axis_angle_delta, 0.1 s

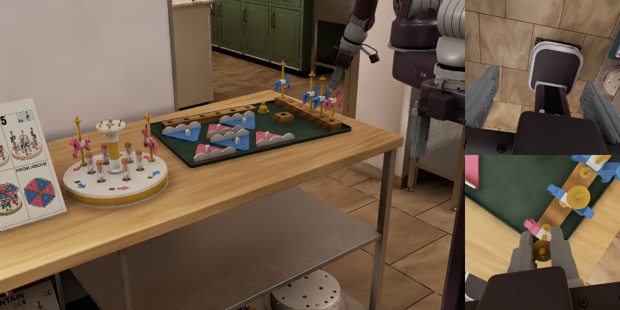R -96 -605 964, 21 -28 -94, -80 -61 0, 21. L 438 167 1108, 0 0 -100, 0 -100 0, 94. Base. Camera 1170 620 1466, -52 -75 -40, -81 58 -2

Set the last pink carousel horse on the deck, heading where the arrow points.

right position: 0.0 0.0 3.0; rotation: 0.74 -0.41 0.53 0.1; gripper: 1.2
left position: 0.0 0.0 0.0
